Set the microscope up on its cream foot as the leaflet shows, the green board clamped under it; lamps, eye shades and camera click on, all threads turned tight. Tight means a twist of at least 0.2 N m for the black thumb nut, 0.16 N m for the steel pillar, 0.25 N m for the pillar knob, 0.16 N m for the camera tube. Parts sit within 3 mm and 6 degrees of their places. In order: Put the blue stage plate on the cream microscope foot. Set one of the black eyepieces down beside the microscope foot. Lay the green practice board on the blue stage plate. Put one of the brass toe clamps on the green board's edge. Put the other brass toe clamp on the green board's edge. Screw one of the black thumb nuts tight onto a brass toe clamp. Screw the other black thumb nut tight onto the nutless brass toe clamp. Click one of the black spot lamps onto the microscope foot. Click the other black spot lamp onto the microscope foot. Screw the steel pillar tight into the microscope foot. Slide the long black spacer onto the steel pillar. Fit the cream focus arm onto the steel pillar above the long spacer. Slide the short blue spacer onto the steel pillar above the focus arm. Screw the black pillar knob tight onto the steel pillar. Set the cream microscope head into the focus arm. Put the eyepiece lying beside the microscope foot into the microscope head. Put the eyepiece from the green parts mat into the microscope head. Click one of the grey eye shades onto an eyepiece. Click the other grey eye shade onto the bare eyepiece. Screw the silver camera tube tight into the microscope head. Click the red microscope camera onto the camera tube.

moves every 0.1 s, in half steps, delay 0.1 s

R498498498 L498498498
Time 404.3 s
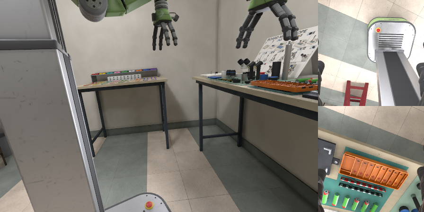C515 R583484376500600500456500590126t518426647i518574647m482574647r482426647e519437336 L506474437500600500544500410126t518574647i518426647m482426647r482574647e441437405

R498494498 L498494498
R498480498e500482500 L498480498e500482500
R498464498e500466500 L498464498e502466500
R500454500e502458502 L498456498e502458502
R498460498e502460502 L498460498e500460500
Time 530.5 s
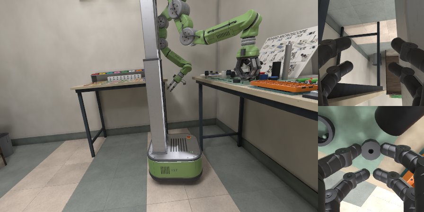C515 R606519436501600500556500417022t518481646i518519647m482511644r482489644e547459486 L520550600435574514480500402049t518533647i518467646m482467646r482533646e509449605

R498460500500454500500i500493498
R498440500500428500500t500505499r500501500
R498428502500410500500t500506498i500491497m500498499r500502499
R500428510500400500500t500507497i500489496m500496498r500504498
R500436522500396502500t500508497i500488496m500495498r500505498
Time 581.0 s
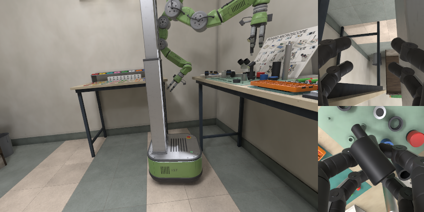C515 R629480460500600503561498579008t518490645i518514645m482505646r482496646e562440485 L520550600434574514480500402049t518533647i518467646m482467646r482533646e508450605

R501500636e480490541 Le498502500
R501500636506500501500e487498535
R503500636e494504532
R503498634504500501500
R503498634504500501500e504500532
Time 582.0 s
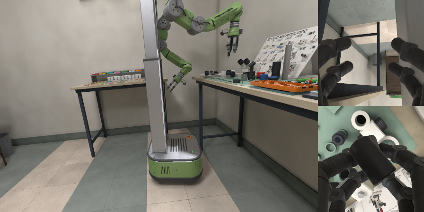C515 R631481533498600508560495580008t518490645i518514645m482505646r482496646e561440506 L520550600435574514480500402049t518533647i518467646m482467646r482533646e507451606

R503498634
R503504634506498499500
R501510635e517502533 Le513488495
R500524633506500501500e529490562
R501536628
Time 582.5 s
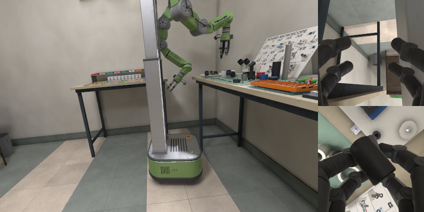C515 R633483572498599510560493580008t518490645i518514645m482505646r482496646e571438524 L520550600434574514480500402049t518533647i518467646m482467646r482533646e508450605

R500550620506500499500
R501550614
R501546594506500499500
R500532569
R497516537
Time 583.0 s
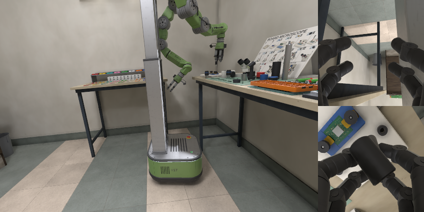C515 R633495598497599512560493580008t518490645i518514645m482505646r482496646e577433537 L520550600435574514480500402049t518533647i518467646m482467646r482533646e507450605

R498504513i501468482
Ri501468482
Ri501468482
R498498498502500500500i501468482
R498498498502500500500i501468482
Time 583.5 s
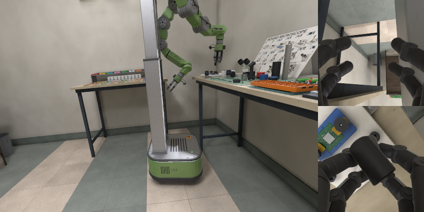C515 R633497601497599513560491580008t518490645i518514645m482505646r482496646e578431540 L520550600434574514480500402049t518533647i518467646m482467646r482533646e508450605

Ri502468482 B503502500
Ri502468482 B508507500
Ri502468482 B512511500
Ri502468482 B510509500
Ri502468483
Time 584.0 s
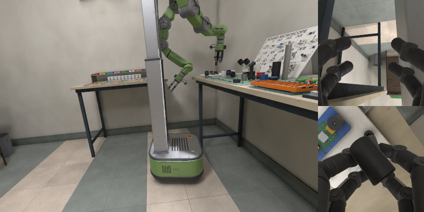C515 R637496603498599514560490579008t518490645i518514645m482505646r482496646e581432542 L523550603435574514480500402049t518533647i518467646m482467646r482533646e510450608

Ri502468483
Ri502468482
Ri502468482
Ri502468482
Ri502468483
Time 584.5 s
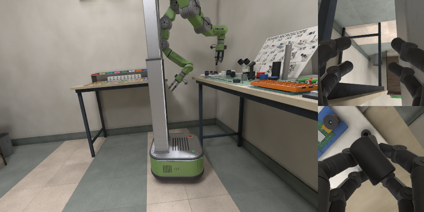C515 R637496603498599514560490579008t518490645i518514645m482505646r482496646e582432543 L524550603435574514480500402049t518533647i518467646m482467646r482533646e512450609

Ri502468483
Ri502468482
Ri502468482
Ri502468482
R495506495i502468483
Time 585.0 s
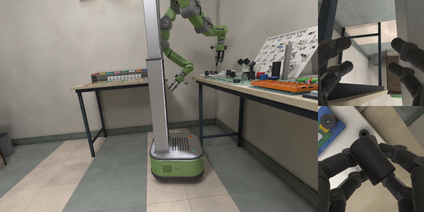C515 R638497604497599514560491580008t518490645i518514645m482505646r482496646e582432543 L525550603434574514480500402049t518533647i518467646m482467646r482533646e512450608

R495520495i502468483
R497522496i502468483
R500512498i502468482
Ri502468482
Ri502468482
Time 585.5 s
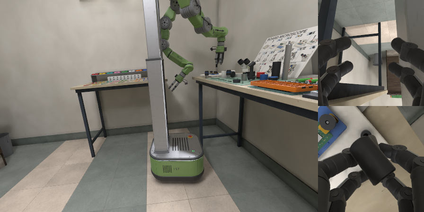C515 R637501604497599514560491579008t518490645i518514645m482505646r482496646e582432543 L524550603434574514480500402049t518533647i518467646m482467646r482533646e512450608

Ri502468483
Ri502468483
Ri502468482
R497498496i502468482
R497498495i502468483
Ri502468483
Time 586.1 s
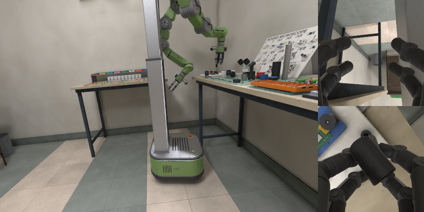C515 R637501604498599514560490579008t518490645i518514645m482505646r482496646e582433543 L524550603434574514480500402049t518533647i518467646m482467646r482533646e512450608

Ri502468483
Ri503468482
R498500500i503468482
R498512500i503468482
R498522500500498500500i503468483
R496526501500498502500i503468483
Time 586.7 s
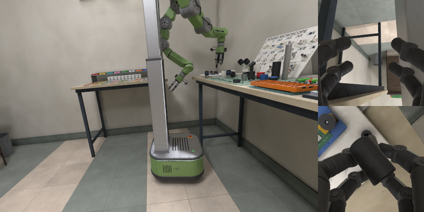C515 R637503603497599514559491580008t518490645i518514645m482505646r482496646e582433543 L524550603434574514480500402049t518533647i518467646m482467646r482533646e512450608

R498524500i503468483
R498522498t499522488i503468482
R498518498i503468482
R498516498i503468482
R497518496i503468483
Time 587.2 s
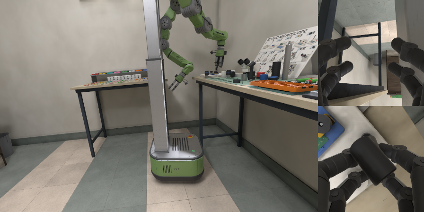C515 R637508604497599514559491580008t517490645i518514645m482505646r482496646e584431544 L524550603435574514480500402049t518533647i518467646m482467646r482533646e512450608

R497526495t501521488i503468482
R495532495i503468483
R494538493
R494542493496500501500
R492542491
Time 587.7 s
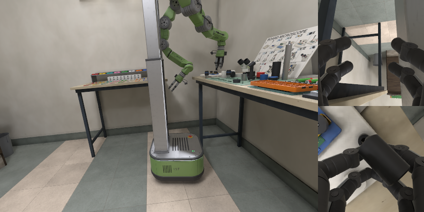C515 R638510604497599516559489580000t518496641i518511644m482505646r482496646e585430544 L524550603435574514480500402049t518533647i518467646m482467646r482533646e512450608

R500508502t500512494
R500484500i500476485
R497480496t500494505i500502503m500499500r500501500
Rt500495505
R497496496t500496504i500501502m500499500r500501500
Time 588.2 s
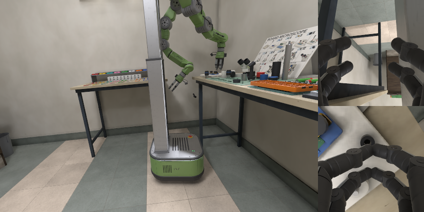C515 R637512604496599514559491580000t518494645i518509646m482507647r482494647e584431544 L524550603435574514480500402049t518533647i518467646m482467646r482533646e512450609

Rt500501502i500497501
Rt500503500
Rt500503500i500496500
Rt500506497i500492496m500490495r500511495
Rt500513493i500481490m500479489r500521489
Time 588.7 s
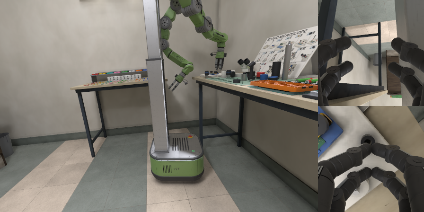C515 R637513604496599514559491580000t518495647i518507647m482507647r482494647e584431544 L524550603434574514480500402049t518533647i518467646m482467646r482533646e512450608

Rt500506497i500491496m500489495r500511495
Rt500503499i500496499m500493498r500506498
Rt500502499i500497499m500494498
Rr500506497
Ri500496498m500494497r500506497
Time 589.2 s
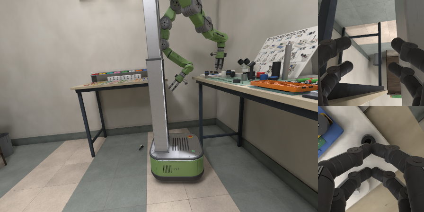C515 R637512604496599514559491580000t518495646i518507647m482506647r482494647e584431544 L524550603434574514480500402049t518533647i518467646m482467646r482533646e512450608

hold
Rt500502499r500505497
Rm500495497
Lt500501500
Ri500497498 L502502500498504498500t500506500i500494500m500494500r500506500
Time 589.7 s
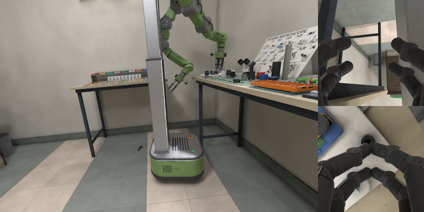C515 R637512604496599514559491580000t518494646i518507646m482506646r482494647e584431544 L524550603434574514480500402049t518533647i518467646m482467646r482533646e512450608

L507506503495510495500t500512500i500488500m500488500r500512500
L513510505493516493500t500516500i500484500m500484500r500516500
Rr500505498 L518512507488520492500t500517500i500482500m500482500r500518500
Rm500496498 L522516508486524491500t500514500i500485500m500485500r500515500
L524516505487526488500i500490500m500490500r500510500
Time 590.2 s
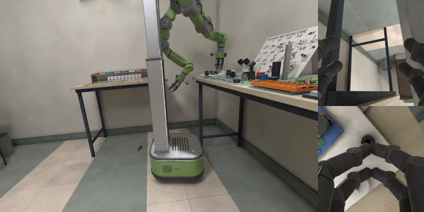C515 R637512604496599514559491580000t518494646i518508646m482506646r482494646e584431544 L528553605440578516467494406086t518552647i518449647m482449647r482551647e512450609

Rr500504498 L526516505487526488500
L527516503485528489500
L527518501484528489500
L529516500484528489500
L528514498485528487500
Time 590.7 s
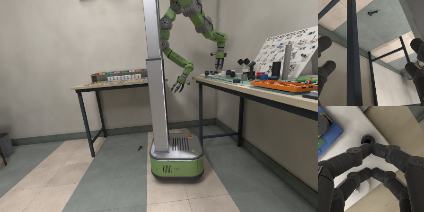C515 R637512604496599514559491580000t518494646i518508646m482507646r482494646e584431544 L536558606452586518444486419099t518557647i518442647m482442647r482558647e512451609

L527514494485528487500
L525512493485526489500
Ri500496499 L525510493488522490500
L521508492490520492500
Rm500496498 L519508492490518492500
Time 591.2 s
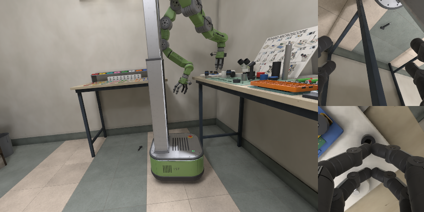C515 R637512604496599514559491580000t518494646i518508646m482507646r482494646e584431544 L544562605465592517425483436099t518558647i518442647m482442647r482558647e512451609

L511506494493512493500
L504502497
hold
L498498498500500500500
Rr500503498
R495482497t500500499i500499499m500499499r500501499
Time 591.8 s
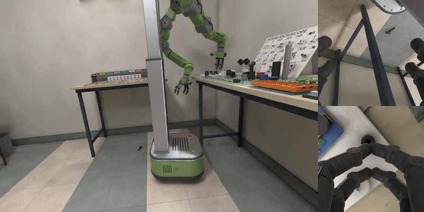C515 R637512604496599514559491580000t518494646i518507646m482507646r482494646e584431544 L546563604469594515420483443099t518558647i518442647m482442647r482558647e511450609

R493458493t500492500i500507500m500508500r500491500
R484438483t500484501i500514501m500518501r500482501
R476424472t500484501i500516501m500518501r500481501
R465420460i500511500r500487500
R460424453m500505500r500495500
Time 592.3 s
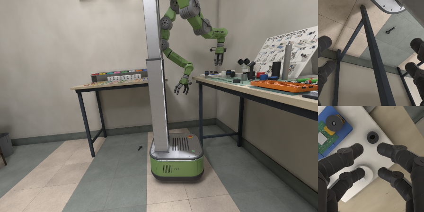C515 R634498600497599514559490580026t518479647i518520647m482522647r482478647e577438537 L546563604469594515420483443099t518558647i518442647m482442647r482558647e511450609

R460436453m500501500
R466450462r500501500
R476468474m500499500
R489486488
Rm500499500r500501500
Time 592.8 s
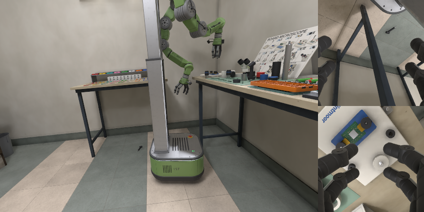C515 R625485591497599515559490580031t518477647i518523646m482525647r482475647e571441532 L546563604469594515420483443099t518558647i518442647m482442647r482558647e511450609

hold
Rm500499500r500501500
Rr500501500
B499500501
B494496509
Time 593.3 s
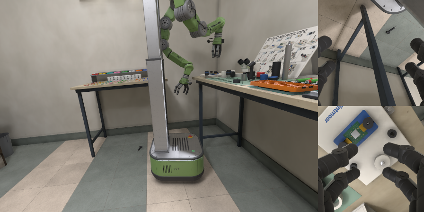C515 R625485591496599514559491580031t518477647i518523646m482523646r482477647e571441532 L546563604469594515420483443099t518558647i518442647m482442647r482558647e511450609

B485490522
B476484537
B467478551
B460473562
L495498495 B456469568
